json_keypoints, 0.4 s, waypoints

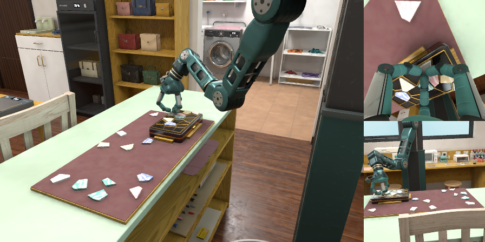R 488 -194 61, 0 0 -100, -89 -45 0, 9, tips 0 -15 136, 11 6 135, -10 6 136. Base. Camera -40 799 506, 40 -83 -40, -90 -44 0
{"arm": {"points": [488.7, -193.9, 181.3, 501.4, -187.0, 61.2, 475.4, -200.1, 61.3], "thumb": [0.0, -14.8, 135.7], "index": [10.6, 6.1, 135.4], "middle": [-10.0, 5.8, 135.6]}, "base": [0.0, 0.0, 0.000]}

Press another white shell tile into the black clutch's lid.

{"arm": {"points": [487.0, -193.1, 169.7, 499.6, -186.2, 49.7, 474.0, -199.2, 49.7], "thumb": [0.0, -12.6, 136.6], "index": [11.0, 6.8, 136.9], "middle": [-11.0, 6.5, 136.9]}}
